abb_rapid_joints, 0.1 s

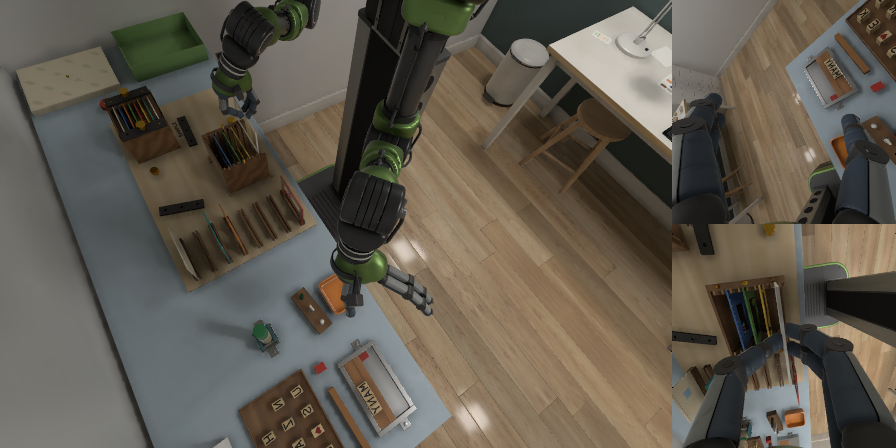R joints -41 -15 134 -26 -95 -146, 324 -74 229, -10 -8 -99, -99 5 10, 0, tips 0 -8 145, 12 7 147, -12 8 147. L joints 38 0 133 0 -110 91, 336 535 319, -18 68 -71, 67 -45 -59, 126, tips 0 75 145, 12 -74 147, -12 -74 147. Torso joints 751. Base. Camera 521 545 917, -30 -30 -91, -83 55 9
T_ROB_R: MoveAbsJ [-40.8,-14.7,134.3,-26.2,-95.1,-146.5], vmax, fine, tool0;
T_ROB_R: g_MoveTo 0.0;
T_ROB_R: Set_thumb [0.0,-7.6,145.3];
T_ROB_R: Set_index [11.5,7.3,146.8];
T_ROB_R: Set_middle [-11.5,8.0,146.6];
T_ROB_L: MoveAbsJ [38.1,-0.3,132.7,0.0,-110.4,90.8], vmax, fine, tool0;
T_ROB_L: g_MoveTo 126.1;
T_ROB_L: Set_thumb [0.0,75.2,145.4];
T_ROB_L: Set_index [11.5,-74.1,146.5];
T_ROB_L: Set_middle [-11.5,-74.1,146.5];
Set_torso [751.2];
Set_base [0.0,0.0,0.0];

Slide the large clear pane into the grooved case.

T_ROB_R: MoveAbsJ [-41.3,-15.0,133.2,-26.4,-94.1,-145.4], vmax, fine, tool0;
T_ROB_R: Set_thumb [0.0,2.8,140.5];
T_ROB_R: Set_index [11.5,-2.3,142.9];
T_ROB_R: Set_middle [-11.5,0.5,143.7];
Set_base [0.0,-0.1,0.0];
